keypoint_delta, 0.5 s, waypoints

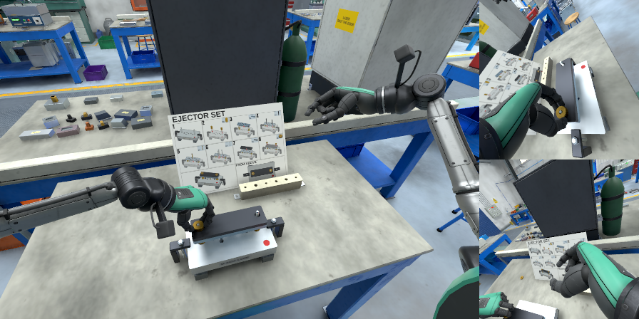R 187 273 488, -82 54 -16, -18 0 98, 16, tips 15 25 124, 15 68 125, 6 44 74, -10 40 66, -22 39 60. L -104 491 319, -1 100 0, -80 -1 -60, 20, tips 14 -30 124, 24 -65 125, 6 -64 125, -10 -41 58, -21 -40 53. Base. Head -15 39. Camera 637, 0 65 76, 100 -1 0

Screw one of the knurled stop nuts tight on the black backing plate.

R501500499499499505501499496t500500500i499500500m500500500r500500500l500500500 L503499497508501525494500471t503485496i499505499m500507497r499498498l500500499 B500500500 E500499
